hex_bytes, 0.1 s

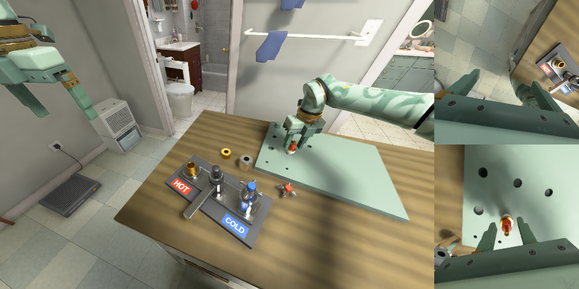R 288 379 398, 0 100 0, 100 0 5, 44. L -339 169 284, 0 100 0, 100 0 -8, 110. Base. Camera 441, 0 69 73, 100 0 0

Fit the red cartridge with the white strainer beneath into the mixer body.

7FC80182680080080099C800800800800800800000800800800
